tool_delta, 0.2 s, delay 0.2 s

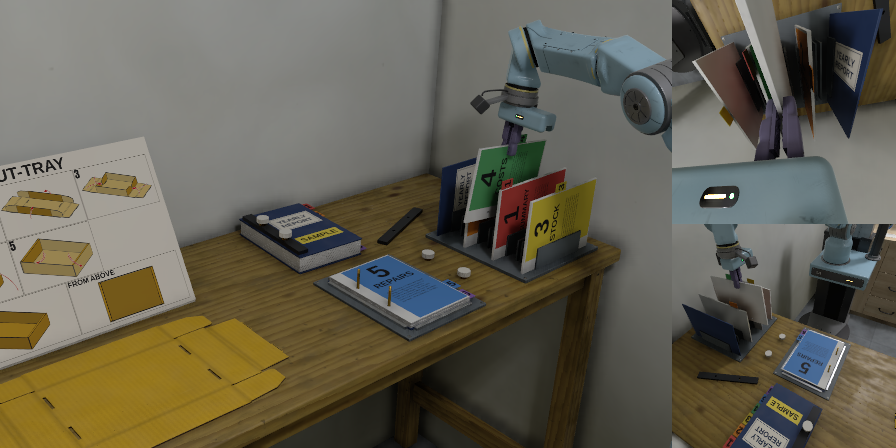R 345 509 1515, -11 99 -4, -65 -5 75, 4. Base. Camera 1531, 1 41 91, 100 -3 0

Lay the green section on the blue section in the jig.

R611500489501536503496
